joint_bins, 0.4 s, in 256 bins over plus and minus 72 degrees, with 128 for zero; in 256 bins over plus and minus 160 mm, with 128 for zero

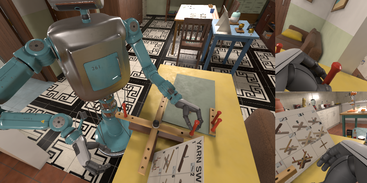R joints 64 65 -86 120 6 -44 141, 520 -206 141, 40 66 -64, 85 -52 0, 39, tips 15 20 124, 21 74 125, 4 74 125. L joints 26 12 -22 96 -14 -48 111, 642 164 149, 73 -56 -40, -60 -80 3, 8, tips 16 -34 125, 22 -56 126, 4 -58 125. Torso joints 362. Base. Camera 759 -207 678, -60 41 -69, 59 81 -4

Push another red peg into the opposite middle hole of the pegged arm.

128 128 128 128 128 128 128 104 128 128 128 128 128 128 128 128 128 128 128 128 127 128 129 128 0 127 129 127 127 129 128 128 128 128 128 128 128 128
